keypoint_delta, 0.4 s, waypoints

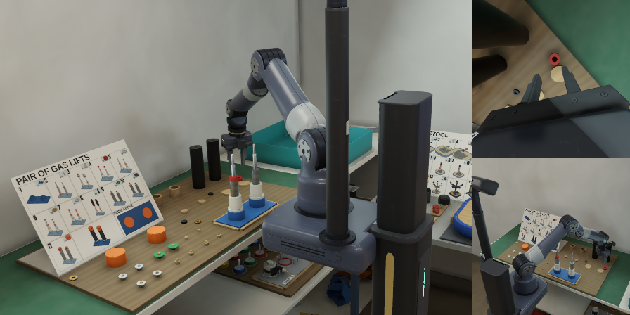R -36 674 1980, -6 99 12, 91 0 42, 42. Base. Camera 1589, -2 31 95, 100 6 0

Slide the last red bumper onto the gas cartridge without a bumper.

R505515516500501502501500500 B500500500
